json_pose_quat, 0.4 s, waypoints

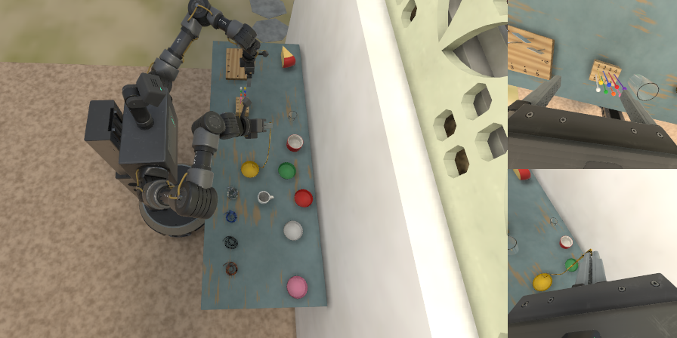R 534 -84 1307, 77 31 -56, 64 -38 66, 3. L 505 382 1046, 0 0 -100, 0 -100 0, 110. Base. Camera 364 -639 2248, 10 37 -92, 99 -9 7
{"right": {"position": [0.534, -0.084, 1.307], "rotation": [0.125, 0.700, 0.540, 0.450], "gripper": 0.003}, "left": {"position": [0.505, 0.382, 1.046], "rotation": [0.000, 1.000, 0.000, 0.000], "gripper": 0.110}, "base": [0.000, 0.000, 0.000]}

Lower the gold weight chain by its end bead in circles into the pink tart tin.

{"right": {"position": [0.534, -0.084, 1.323], "rotation": [0.136, 0.685, 0.544, 0.465], "gripper": 0.004}, "left": {"position": [0.505, 0.382, 1.047]}, "base": [0.000, 0.000, 0.001]}
